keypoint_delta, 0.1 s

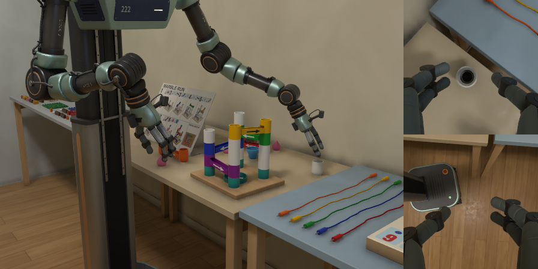R -119 331 1048, 26 94 24, 71 -1 -70, 55, tips 0 -37 146, 12 35 147, -12 36 146. L 434 465 1485, 48 87 -13, -28 0 -96, 58, tips 0 38 145, 12 -37 146, -12 -37 146. Base. Camera 566, 0 26 96, 100 1 0

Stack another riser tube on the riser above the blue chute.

R500500500497500502503500496t500499500i500500500m500501500 L501507504504499499501499509t500500500i500500500m500500500
